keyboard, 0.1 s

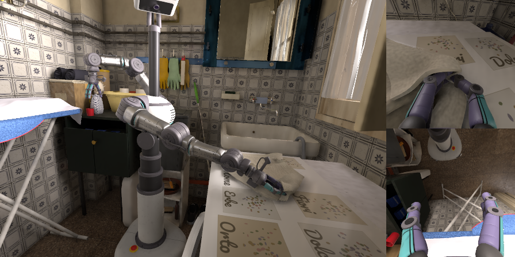R -490 72 923, 0 100 0, -15 0 -99, 83, tips 0 -50 96, 8 49 97, -8 49 97. L 278 291 478, 83 38 -42, -45 0 -89, 0, tips 0 3 96, 8 1 97, -8 -4 98. Camera 316, 1 23 97, 100 -5 0

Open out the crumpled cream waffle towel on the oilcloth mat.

L> thumb 0 17 13 index 0 -19 10 middle 0 -19 10
